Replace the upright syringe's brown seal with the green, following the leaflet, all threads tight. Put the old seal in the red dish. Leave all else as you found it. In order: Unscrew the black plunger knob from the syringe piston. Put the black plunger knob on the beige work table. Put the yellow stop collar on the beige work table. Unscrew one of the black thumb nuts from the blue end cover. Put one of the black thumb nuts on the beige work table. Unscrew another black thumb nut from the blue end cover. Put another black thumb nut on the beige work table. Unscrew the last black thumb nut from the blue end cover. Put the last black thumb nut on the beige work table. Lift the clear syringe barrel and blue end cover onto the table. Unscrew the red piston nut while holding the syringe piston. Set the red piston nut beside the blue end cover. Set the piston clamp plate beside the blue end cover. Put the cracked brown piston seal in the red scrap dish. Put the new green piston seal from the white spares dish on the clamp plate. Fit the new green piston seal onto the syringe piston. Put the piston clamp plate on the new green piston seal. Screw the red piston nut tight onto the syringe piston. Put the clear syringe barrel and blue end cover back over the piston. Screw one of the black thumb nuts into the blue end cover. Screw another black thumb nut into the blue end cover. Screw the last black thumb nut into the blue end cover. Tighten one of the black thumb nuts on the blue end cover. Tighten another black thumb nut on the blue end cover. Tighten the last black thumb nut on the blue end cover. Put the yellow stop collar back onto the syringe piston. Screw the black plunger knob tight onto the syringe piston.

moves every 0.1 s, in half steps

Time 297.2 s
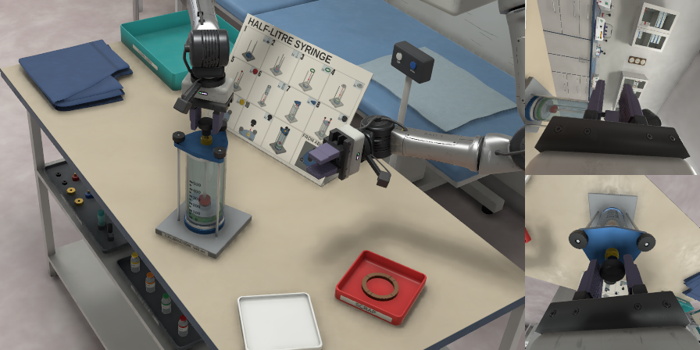C536 R485729602500600500404500526035e480675683 L540732577423500436500400500026e649713576

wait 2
R500502500
R500508500
R500514500
R500522500
R500528502500508500500
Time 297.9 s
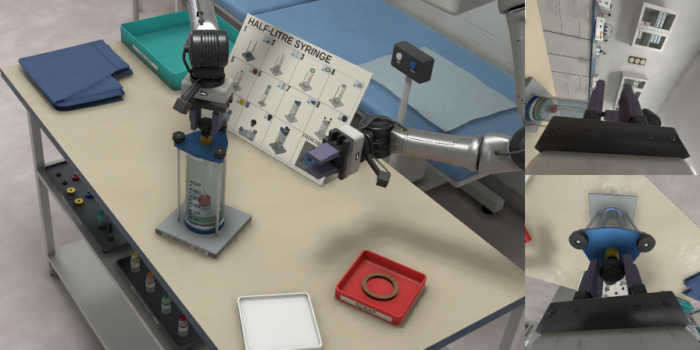C536 R485729602500600500404500526034e480675683 L540732577423500436500400500026e649713576

R500528502500546500500e506516502
R500528502500588500500e508522502
R500528502500610500500e512528503
R498528502500614500500
R498528502500616500500
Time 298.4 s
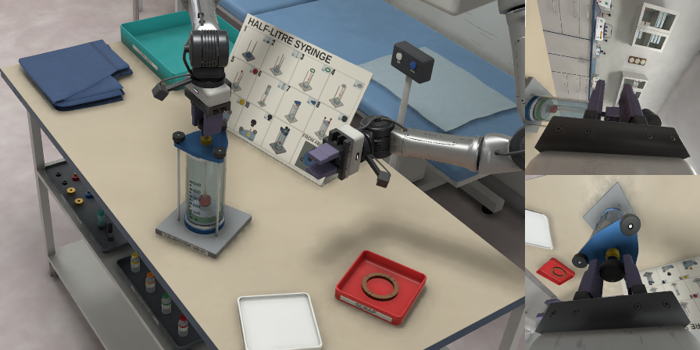C536 R485729601500600500452500588034e481678683 L540732577423500436500400500026e649713576

R498528504500612500500
R498528504500590500500
R498528504500564500500
R498528504500536500500
R498528504
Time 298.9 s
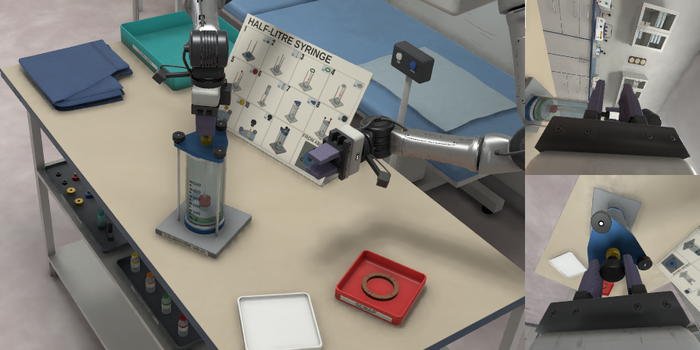C536 R485729601500600500507500600034e484683683 L540732577423500436500400500026e649713576

hold
hold
R498514504e498500502
R498504504500504500522e494494504
R498500504
hold
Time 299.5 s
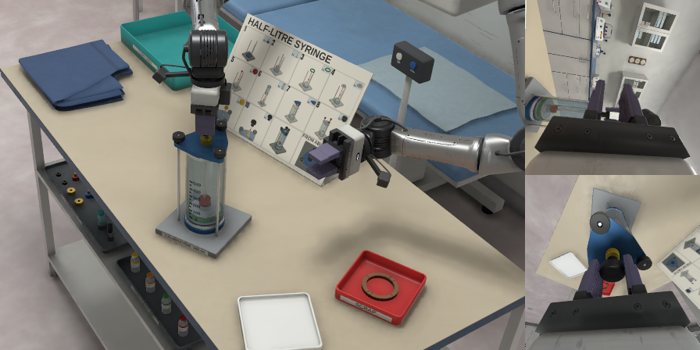C536 R485729602501600500509500600034e483682684 L540732577423500436500400500026e649713575

hold
hold
hold
hold
hold
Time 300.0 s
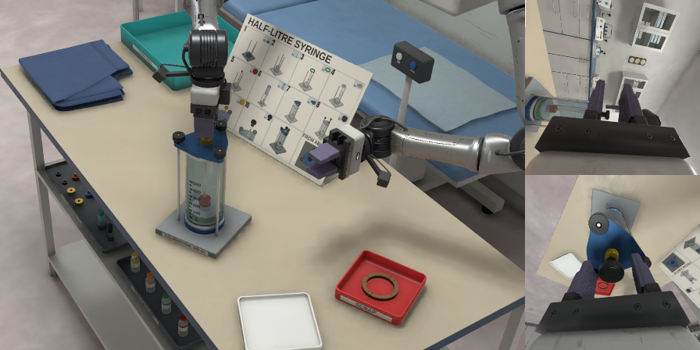C536 R485729602501600500509500600056e483682684 L540732577423500436500400500026e649713575

R500474500500500502538 L500500500500500500540
R498444500 L500500500500500500540
R488414507500500500500 L500500500500500500540
R477408517 L500502500500500500540
R449428534 L500502500500500500540
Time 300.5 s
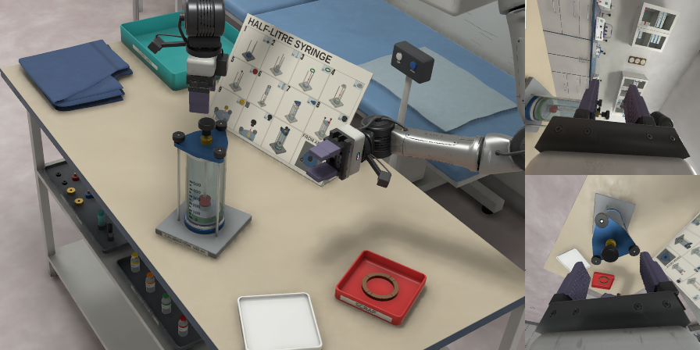C536 R482712604500600500509500600084e479676685 L540732577423500436500400500045e649713576

R426460551 L500500500500500500540
R411482562 L500500502500500500540
R409494564e475482561 L500500502500500500535
R409498564e476480559
R411498564e480480553
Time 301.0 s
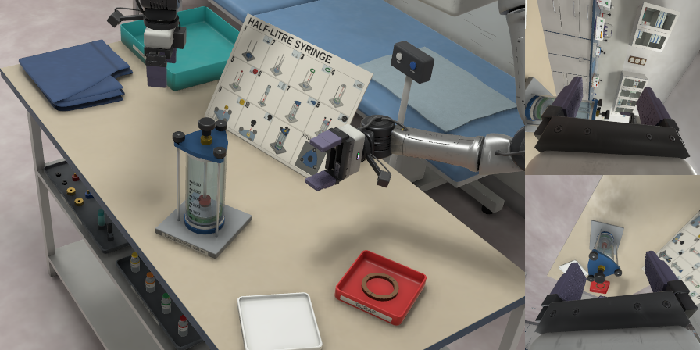C536 R461708618500600500509500600094e472671699 L540732577423500436500400500086e649713575

R426496551
R445498536
R471500519
hold
hold
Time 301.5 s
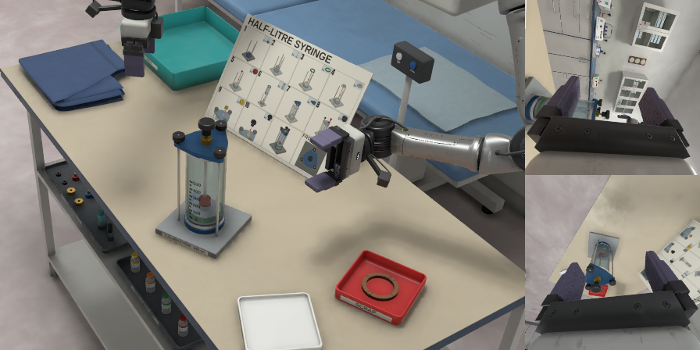C536 R449708627500600500509500600094e470668705 L540732577423500436500400500094e649713576

hold
hold
hold
hold
hold
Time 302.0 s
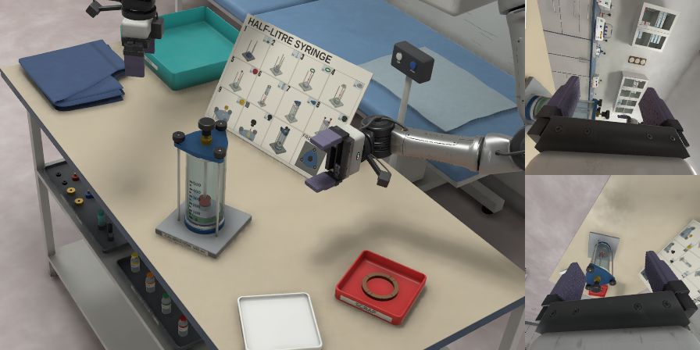C536 R449708627500600500509500600094e470668705 L540732577423500436500400500094e649713576

hold
hold
hold
hold
hold
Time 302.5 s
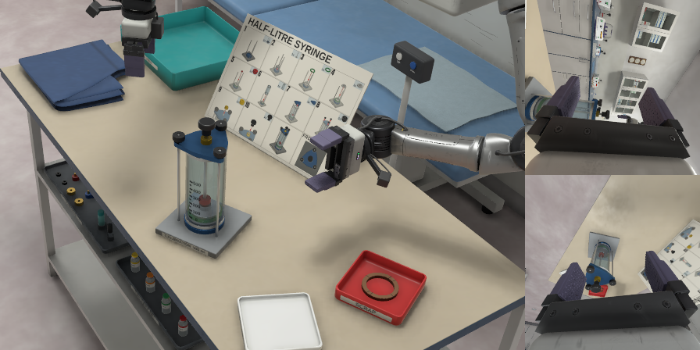C536 R449708627500600500509500600094e470668705 L540732577423500436500400500094e649713576

done
